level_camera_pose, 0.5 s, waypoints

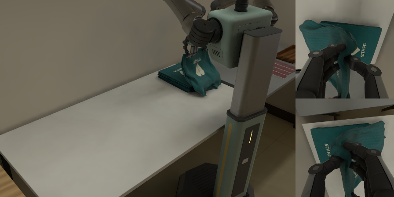R 422 814 2113, -11 98 13, 67 17 -72, 3, tips 0 -7 142, 23 6 144, 0 14 147, -23 7 145. L 294 815 1983, -11 99 12, -67 -16 72, 4, tips 0 7 142, 23 -6 145, 0 -14 147, -23 -8 145. Base. Camera 1064, 1 51 86, 100 -2 0
R606704778489598513567517428003t500500500i500500500m500500500r500500500 L573704746489599512433484572004t500500500i500500500m500500500r500500500 B500500500

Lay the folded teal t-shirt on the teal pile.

R601709784488598515567519428000t500511494i500496498m500488496r500496498 L569709751488598513433482572000t500489494i500504498m500512496r500505498
